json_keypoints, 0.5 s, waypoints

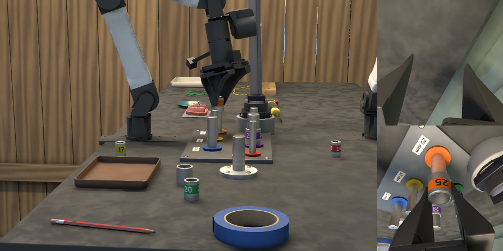R 46 -101 93, 19 18 -97, -70 71 0, 31. L 397 296 112, -1 -1 -100, -3 100 -1, 75. Camera 1617 -162 349, -98 -1 -20, -1 100 0
{"right": {"points": [23.3, -122.6, 208.6, 63.6, -119.1, 92.8, 27.8, -82.6, 92.8]}, "left": {"points": [398.3, 296.8, 231.8, 395.7, 343.3, 111.5, 398.5, 248.3, 112.2]}}

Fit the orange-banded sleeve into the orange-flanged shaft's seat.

{"right": {"points": [23.1, -124.0, 165.8, 60.1, -115.5, 50.1, 31.4, -86.2, 50.4]}, "left": {"points": [398.3, 296.7, 231.8, 395.6, 343.2, 111.4, 398.5, 248.2, 112.2]}}
